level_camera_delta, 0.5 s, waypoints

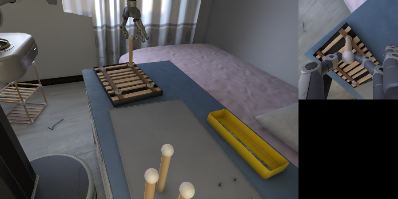R -94 343 1189, 0 100 0, 96 0 -29, 27, tips 0 -27 175, 30 102 174, 0 24 178, -30 96 175. Base. Camera 1366, 4 57 82, 100 -7 0

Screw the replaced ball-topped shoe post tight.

R500499500500620499485t500511497i500506496m500483494r500500500 B500500500
